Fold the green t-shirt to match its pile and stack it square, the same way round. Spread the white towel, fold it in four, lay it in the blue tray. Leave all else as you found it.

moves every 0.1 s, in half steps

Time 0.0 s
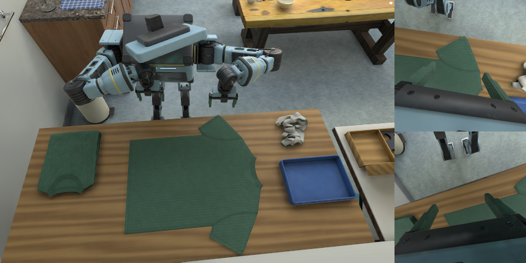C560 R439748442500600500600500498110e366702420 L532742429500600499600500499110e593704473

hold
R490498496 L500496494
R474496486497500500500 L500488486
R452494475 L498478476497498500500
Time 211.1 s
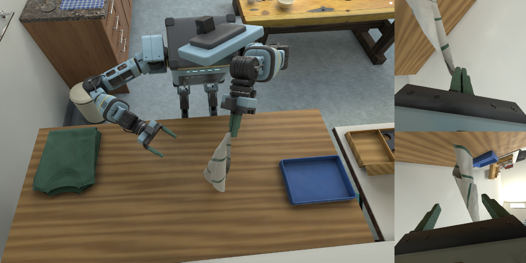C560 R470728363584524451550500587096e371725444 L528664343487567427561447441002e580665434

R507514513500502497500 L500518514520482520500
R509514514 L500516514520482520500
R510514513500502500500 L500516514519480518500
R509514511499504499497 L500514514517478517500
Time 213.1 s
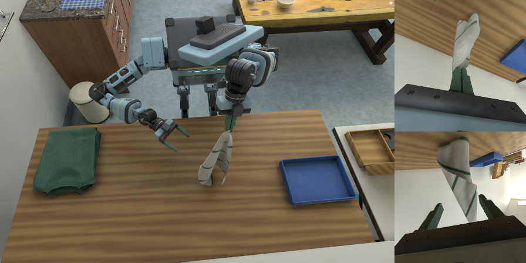C560 R484743374580518443558500581084e374739445 L527677355492590458596518520002e570666433

R513508507500502500500 L499504504506468511500
R514508508501502499500 L499504504504470510500
R513508507500502500497 L500504506503470511500e501492504
R513508507500502500500 L501504504504468513500
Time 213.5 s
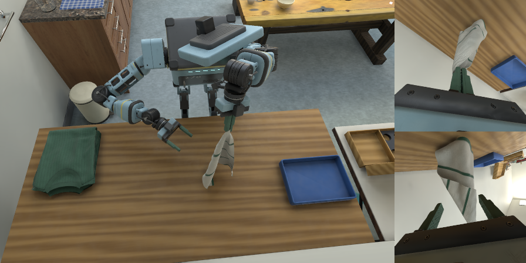C560 R487745376579517442559500581081e376744444 L527678356494591460587525543002e570665433

R513508507500502500500 L501504504504468513500
R513508507500502500500 L500504503506470511500
R513506507500504500500 L500504503506470511500
R511506506 L499504504506468511500
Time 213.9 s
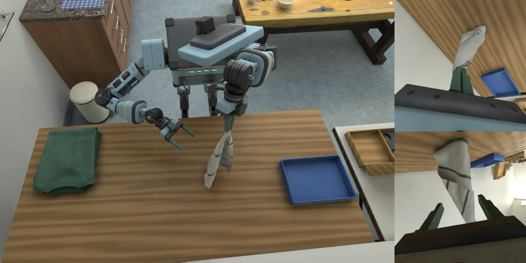C560 R490747378578517440561500579081e378748444 L527678357495592462571530564002e569665433

R513506504500502500500 L499502504504468510500
R513506504500502500500 L499502501504470510500
R511504506 L499502501504472510500
R509502506 L500502500503478508500
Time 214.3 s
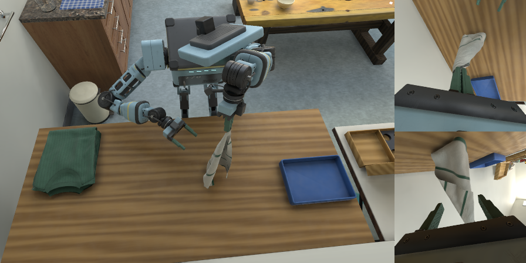C560 R492748378577517439562500579081e381752443 L527679358496593464554532578002e567666433

R506502503500502500500 L500500500501486507500
hold
L501498501500498500500
hold
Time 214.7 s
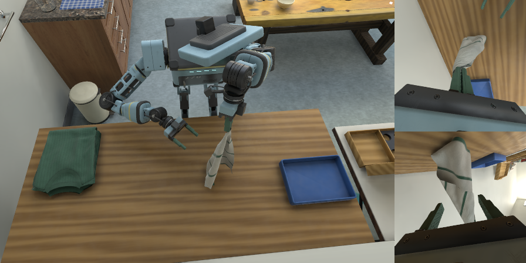C560 R493748379577517438563500578081e382753443 L527679358496594465545533583002e567666433

L500500500
hold
hold
hold
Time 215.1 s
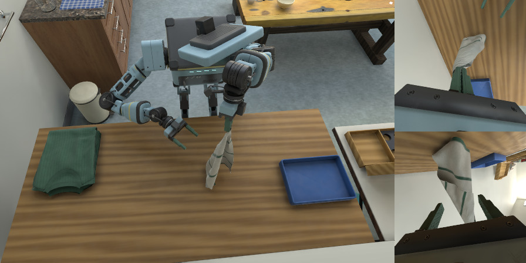C560 R493748379577517438563500578081e382753443 L527679358496594465546533583002e567666433

hold
hold
hold
hold
